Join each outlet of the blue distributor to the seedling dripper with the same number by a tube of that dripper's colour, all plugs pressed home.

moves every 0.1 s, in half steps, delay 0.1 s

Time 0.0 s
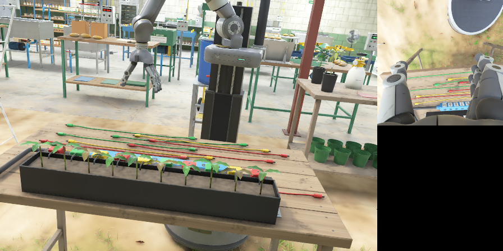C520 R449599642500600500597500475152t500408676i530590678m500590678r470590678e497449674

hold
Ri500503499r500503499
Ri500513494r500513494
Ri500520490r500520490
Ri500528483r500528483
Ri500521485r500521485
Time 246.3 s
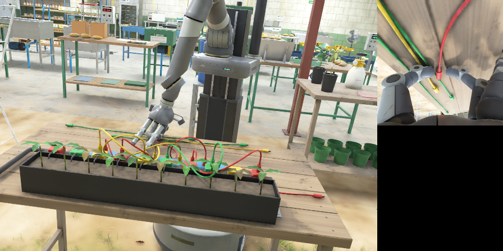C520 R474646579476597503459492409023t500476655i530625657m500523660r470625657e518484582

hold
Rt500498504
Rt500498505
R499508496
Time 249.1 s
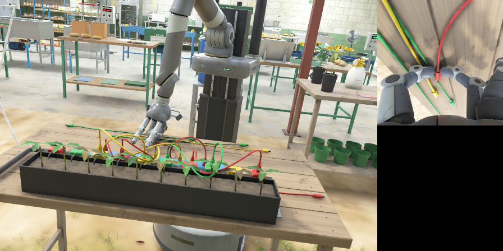C520 R474646579486599491460486410010t500476655i530625657m500509660r470625657e501480592

Rt500504501i500497503m500495497r500498502
Rt500507500i500493506m500491494r500494505
Rt500509499i500493506m500488493r500491507
R497502493i500492506m500487493r500492506
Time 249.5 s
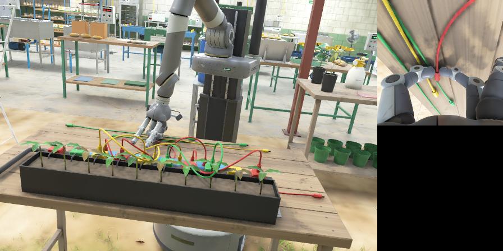C520 R474646579486599491460486410007t500477655i530620661m500508660r470621660e501480592

R497490491i500492506r500492506
R499488494t500509498i500492506m500486492r500492505
R500492500t500510497i500492505m500486492r500492505
Rt500510496i500492505r500492505
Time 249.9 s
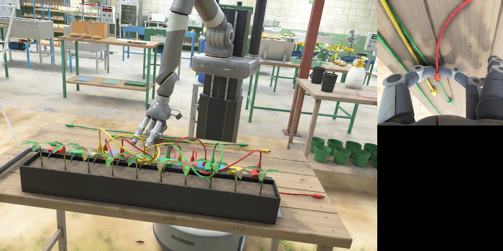C520 R474644578485598490460485410005t500478658i530611668m500507660r470610668e502479593

Rt500508497i500492505m500491495r500492505
Ri500492505m500490495r500492505
Ri500494503r500492504
Rt500506498i500498501m500491496
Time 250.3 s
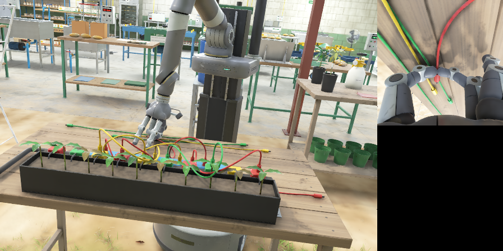C520 R474644578485598490460484410000t500481657i530602674m500504659r470601673e502479593

Rt500504499i500501499m500494498r500500499
Ri500506497r500507496
Rt500505498i500508495r500511494
R500498500i500508495r500510494
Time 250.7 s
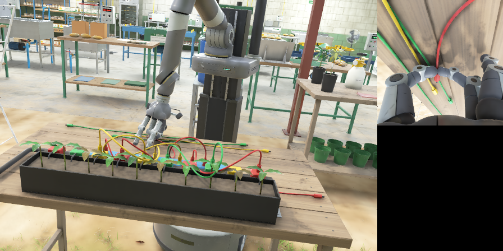C520 R474644579485598490460484410000t500481658i530603673m500504661r470602673e502479593

R500486500i500507495r500508496
R500462500r500505497
R500436500498504498500
R501412496496512497500i500502499r500501499
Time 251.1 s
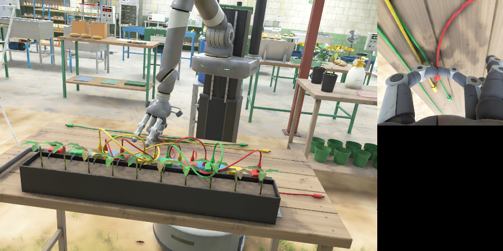C520 R474638578485598489459484410000t500482658i530611667m500504661r470611667e503471598

R501406494493520495500
R504420487491528494500
R507440483489534494500
R508452477489536494500
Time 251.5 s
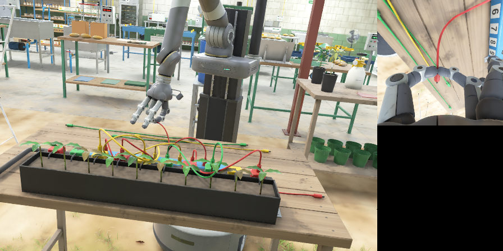C520 R475619576486598486444480420000t500482658i530613666m500504661r470612667e506458613

R509458473487536496500
R512462467487534496500
R515468462487534496500
R516470454485534495500
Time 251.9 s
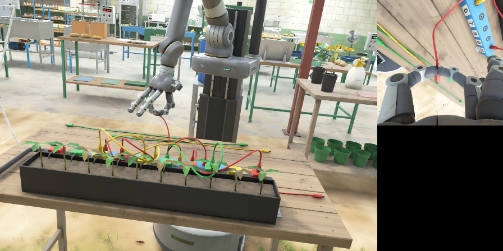C520 R477610570485597480424476440000t500482658i530613667m500504661r470612667e512453616

R519476450483532495500
R520480443483532495500
R523484437481532495500
R526488429478530496500
